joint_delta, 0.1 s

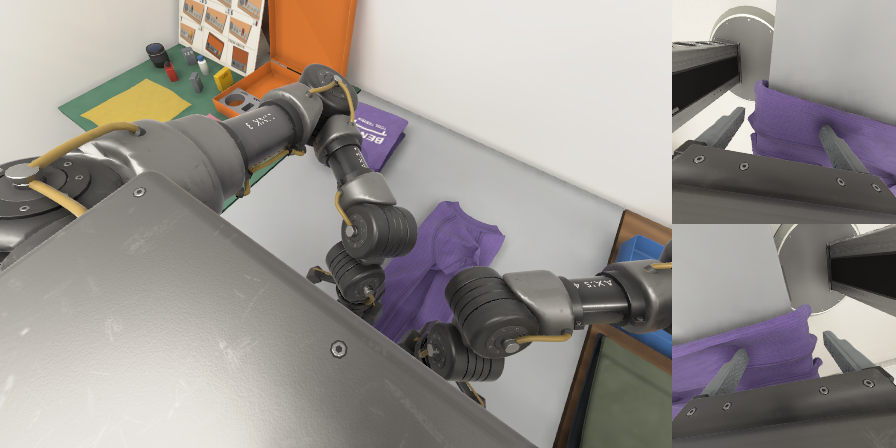R joints 74 0 -115 129 -70 -32 130, 243 -24 20, -4 18 -98, -100 6 5, 104. L joints 73 12 -113 135 -71 -33 115, 249 85 21, -7 -17 -98, 100 -7 -6, 104. Torso joints 768. Base. Camera 104 41 648, 42 31 -86, 59 -81 0

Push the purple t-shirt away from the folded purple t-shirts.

R497505500495509507488499 L498502501498502505496499 B500500500
